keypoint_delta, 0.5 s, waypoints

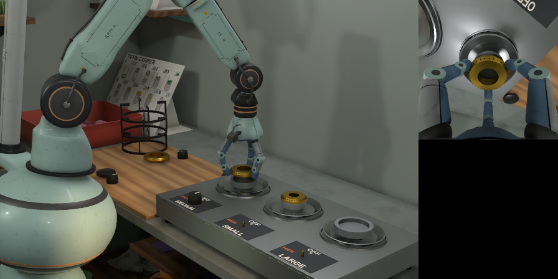R 95 546 1546, 0 100 0, -61 0 79, 69, tips 0 -42 146, 36 21 146, -37 21 146. Base. Camera 673, 0 29 96, 100 -1 0

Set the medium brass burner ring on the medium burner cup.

R499511502492500511509500488t500523494i472484491m527484491
